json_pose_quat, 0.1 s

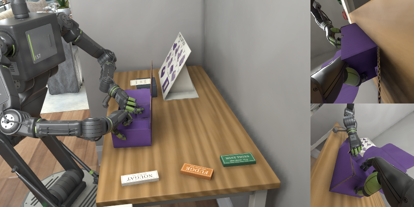R 536 -118 76, 26 51 -82, -12 86 49, 61, tips 15 9 125, 24 85 125, 6 85 125, -10 40 66, -21 39 60. L 510 88 53, 87 29 -40, -31 95 1, 0, tips 17 -36 124, 25 -48 125, 6 -48 126, -10 -43 56, -22 -42 51. Base. Camera 1048 -1016 701, -34 82 -45, 93 36 -6
{"right": {"position": [0.536, -0.118, 0.076], "rotation": [0.140, -0.024, 0.955, 0.261], "gripper": 0.061, "thumb": [0.015, 0.009, 0.125], "index": [0.024, 0.085, 0.125], "middle": [0.006, 0.085, 0.125], "ring": [-0.010, 0.040, 0.066], "little": [-0.021, 0.039, 0.060]}, "left": {"position": [0.510, 0.088, 0.053], "rotation": [0.542, -0.130, 0.825, 0.091], "gripper": 0.000, "thumb": [0.017, -0.036, 0.124], "index": [0.025, -0.048, 0.125], "middle": [0.006, -0.048, 0.126], "ring": [-0.010, -0.043, 0.056], "little": [-0.022, -0.042, 0.051]}, "base": [0.000, 0.000, 0.000]}

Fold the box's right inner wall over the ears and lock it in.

{"right": {"position": [0.541, -0.115, 0.058], "rotation": [0.153, -0.090, 0.944, 0.279], "gripper": 0.060, "thumb": [0.015, 0.010, 0.125], "index": [0.025, 0.085, 0.125], "ring": [-0.010, 0.041, 0.066], "little": [-0.020, 0.039, 0.060]}, "left": {"position": [0.512, 0.092, 0.048], "rotation": [0.565, -0.125, 0.810, 0.098], "thumb": [0.020, -0.072, 0.106], "index": [0.018, -0.033, 0.117], "middle": [0.004, -0.031, 0.114], "ring": [-0.011, -0.043, 0.056]}}
